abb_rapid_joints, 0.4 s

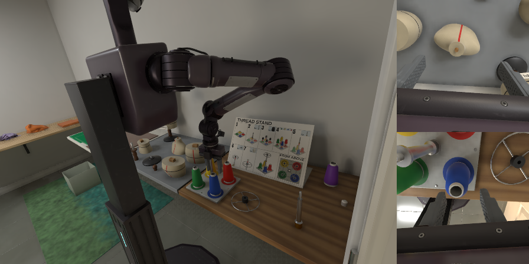R joints 78 39 -122 127 -62 -31 -16, 255 -136 151, 1 0 -100, 16 -99 0, 50. L joints 119 70 -133 98 -74 7 115, 446 424 291, 0 0 -100, 0 100 0, 110. Torso joints 870. Base. Camera -304 -656 645, 64 67 -37, 68 -72 -14
T_ROB_R: MoveAbsJ [78.1,38.9,-121.8,127.1,-61.8,-30.9,-16.3], vmax, fine, tool0;
T_ROB_R: g_MoveTo 50.0;
T_ROB_L: MoveAbsJ [118.8,70.2,-132.6,97.9,-73.6,7.2,115.2], vmax, fine, tool0;
T_ROB_L: g_MoveTo 110.0;
Set_torso [869.5];
Set_base [0.0,0.0,0.0];

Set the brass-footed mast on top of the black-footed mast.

T_ROB_R: MoveAbsJ [87.9,64.5,-129.1,132.3,-57.6,-27.3,-47.6], vmax, fine, tool0;
T_ROB_R: g_MoveTo 38.5;
T_ROB_L: MoveAbsJ [118.9,70.3,-132.5,98.0,-73.7,7.2,115.2], vmax, fine, tool0;
Set_base [0.2,0.1,0.0];
